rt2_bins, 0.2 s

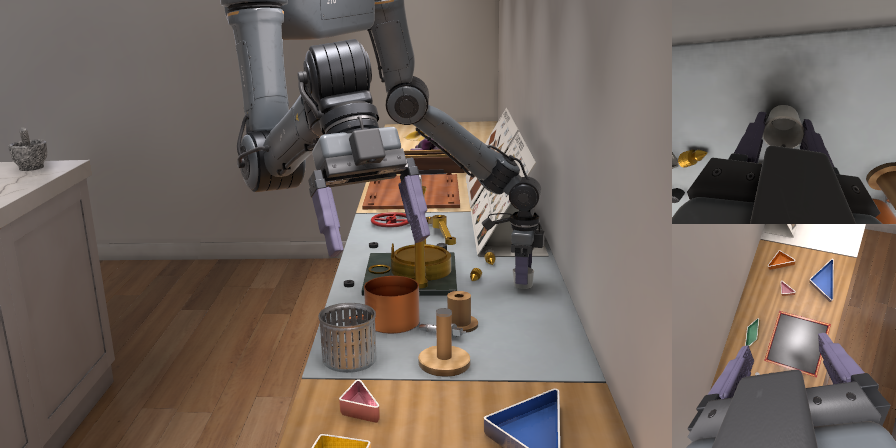R 407 -597 476, 39 -38 -84, -69 -72 0, 94. L 327 419 36, 0 0 -100, 9 -100 0, 50. Base. Camera 755 -1348 758, -45 84 -30, 89 46 -5

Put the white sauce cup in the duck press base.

0 128 128 128 128 128 128 0 128 132 152 126 128 132 133 128 128 128
